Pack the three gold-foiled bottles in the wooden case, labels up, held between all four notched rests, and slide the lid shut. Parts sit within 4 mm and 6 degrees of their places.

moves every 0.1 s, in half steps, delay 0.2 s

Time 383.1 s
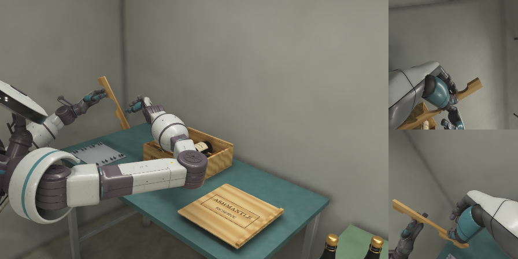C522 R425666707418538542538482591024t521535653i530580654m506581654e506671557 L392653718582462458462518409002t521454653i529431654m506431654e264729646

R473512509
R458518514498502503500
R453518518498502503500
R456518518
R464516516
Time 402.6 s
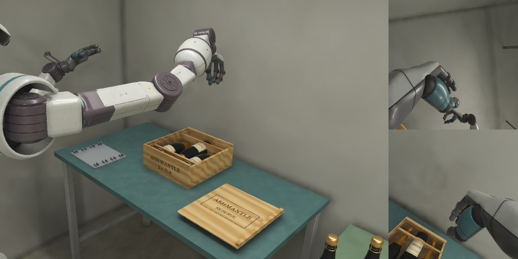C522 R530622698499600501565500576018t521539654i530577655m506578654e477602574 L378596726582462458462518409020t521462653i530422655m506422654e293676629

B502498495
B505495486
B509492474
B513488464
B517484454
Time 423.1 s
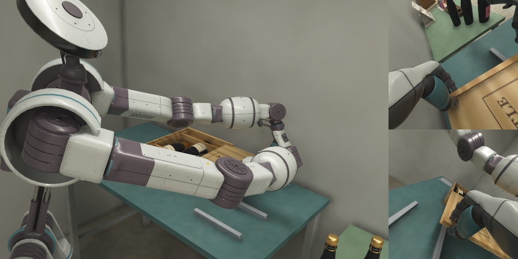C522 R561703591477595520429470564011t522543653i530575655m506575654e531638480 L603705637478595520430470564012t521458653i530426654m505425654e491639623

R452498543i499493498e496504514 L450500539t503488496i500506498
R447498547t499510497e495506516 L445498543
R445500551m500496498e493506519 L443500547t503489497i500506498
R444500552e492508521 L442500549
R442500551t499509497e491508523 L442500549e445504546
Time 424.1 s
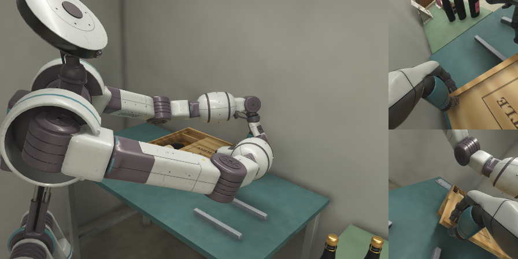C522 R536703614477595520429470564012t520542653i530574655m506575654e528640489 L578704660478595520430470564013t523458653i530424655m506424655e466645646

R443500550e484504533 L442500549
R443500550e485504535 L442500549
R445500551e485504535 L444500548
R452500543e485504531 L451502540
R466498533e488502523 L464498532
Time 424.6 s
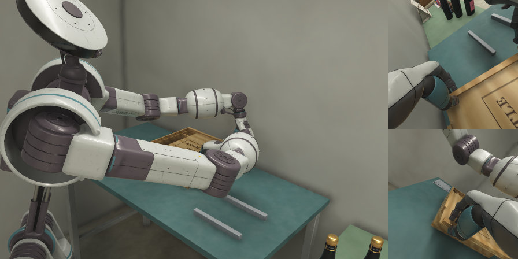C522 R522703627477595520429470564013t521541654i531574655m506575654e524640498 L563704673478595520430470564013t522458654i530424655m505424655e452645654

R482500517e493502512 L480500518
Re498502503 Lt501491497
hold
hold
R500500500
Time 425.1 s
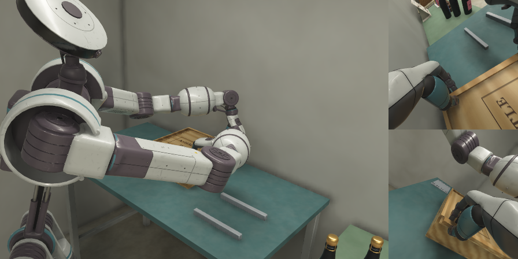C522 R514703634477595520429470564012t521542654i531574655m506575654e522641503 L555704680478595520430470564013t523458654i530425655m505424655e445645658

R496500502 L496498502
R494500506 L492500505
R492500509 L491500506
R490500508 L491500506
R490500508 L490500508
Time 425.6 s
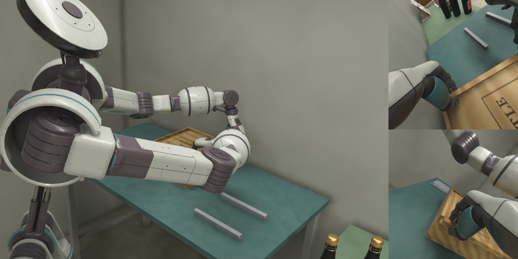C522 R513703634477595520429470564012t521542653i531574655m506575654e522641503 L555704680477595520430470564013t522458653i530425655m505424655e445645658

R492500509 L490500508
R492500509t501509498i499493498m500497499 L490500508t500491497
R493500507 L491500506
R493500507 L491500506
R493500507 L491500506
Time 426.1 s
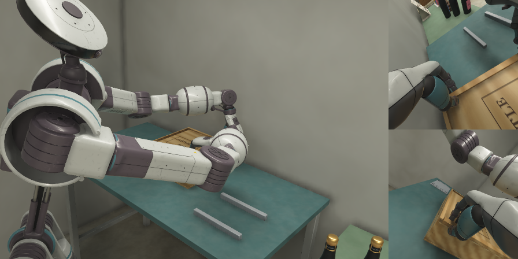C522 R511703636477595520429470564013t521542654i530574655m506575654e521641505 L553704682477595520430470564013t522458653i530425655m505424655e443645659

R490500508 L491500506
R489500510 L490500508
R500500500 L500500500
Lt500493498m500505498
hold
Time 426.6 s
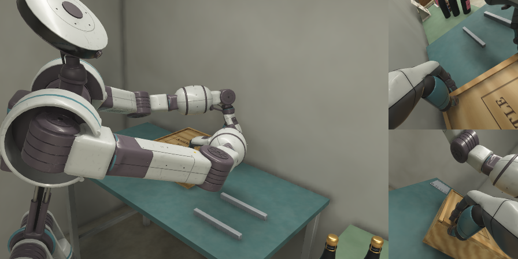C522 R510703637477595520429470564013t521540654i530573655m506575654e520641506 L552704683478595520430470564014t522457653i530423655m505423655e442644660

hold
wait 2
R499502502t500507498i500496498m500498499 L499502502t500495499i500505499m501503499
Rt500502500i500499500m500499500 Lt500499500i500501500m500501500
Rt500499500i500501500m500501500 Lt500501500i500499500m500499500
hold
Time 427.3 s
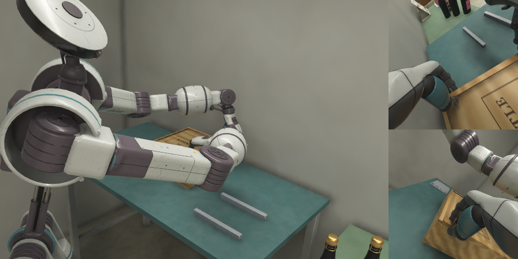C522 R510703637477595520429470564013t521541654i530574655m505575654e520641505 L552704683477595520430470564014t522458653i530423655m505423655e442645660

Rt500499500i500501500m500501500 Lt500501500i500499500m500499500
Ri500501500m500502500 Lt500501500i500499500m500499500
Rt500497500i500504500m500504500 Lt500504500i500496500m500496500
Rt500493499i500507500m500508500 Lt500508500i500492499m500492499
Rt500490498i500508499m500508500 Lt500508500
Rt500494499i500506500 Li500497499m501497499
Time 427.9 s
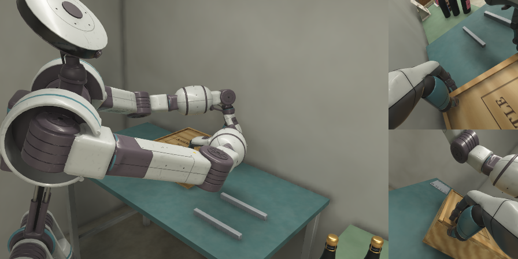C522 R510703637477595520429470564018t521538654i530576655m505578654e520641506 L551704683477595520430469564019t522460653i530420656m505420655e442645660

Rt500498500i500503500m500501500 Lm501501500
Rt500501500
R500496500t500502500 L500496500i500501500
R500484500 L500486500
R500470500 L500470500
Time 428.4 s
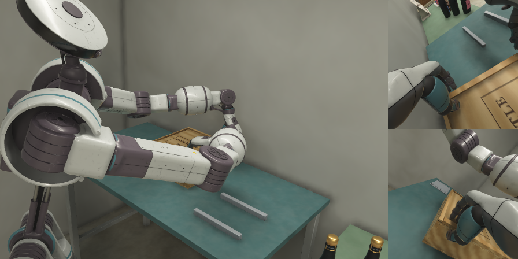C522 R510703637477595520429469564033t521531653i530584655m505584654e520641506 L552704683477595520430469564032t521468653i530415654m506416654e442645660

R501454498 L500452500
R501440498e516468493 L500440500
R501426498e519458493 L500426500
R500420500e519454493 L498420499
R500416500e518454494 L500414500
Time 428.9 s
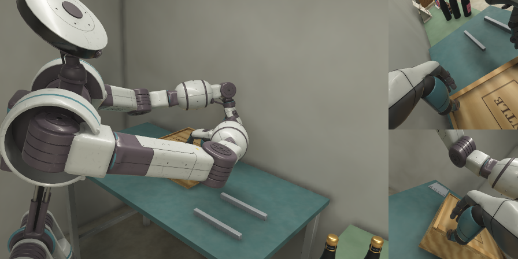C522 R510692637477595520429470564032t521532653i530584655m505584654e523637504 L552693683477595520430470564032t521468653i530416654m506416654e442642661

R497420501e515458495 L501420498
R500432500e511464497 L500432500
R500450500e507474500 L500452500
R502474501e503488499 L500474500
Re502496501
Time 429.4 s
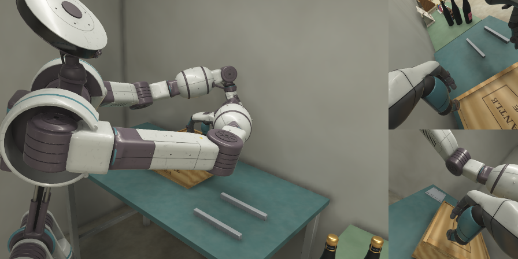C522 R510673637478595520429470564032t521532653i530584655m505584654e527626503 L552674683477595520430470564032t521468653i530416654m506416654e443634663

hold
hold
hold
hold
L500500500
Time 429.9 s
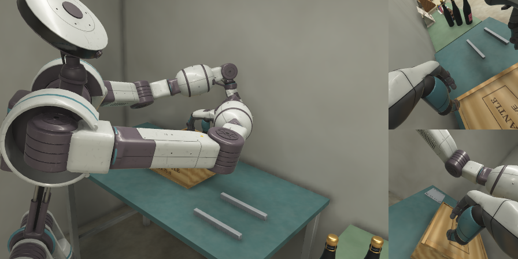C522 R510671637477595520429470564032t521532653i530584655m505584654e527624503 L552672683477595520430469564032t521468653i530416654m506416654e444633663

hold
hold
L500500500
hold
hold
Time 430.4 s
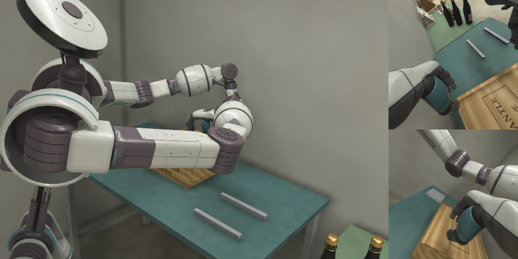C522 R510671637477595520429470564032t521532653i530584655m505584654e527624503 L552672683477595520430469564032t521468653i530416654m506416654e444633663

hold
hold
hold
hold
hold
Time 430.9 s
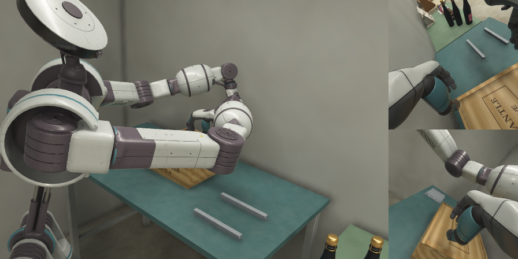C522 R510671637477595520429470564032t521532653i530584655m505584654e527624503 L552671683477595520430469564032t521468653i530416654m506416654e444633663

done
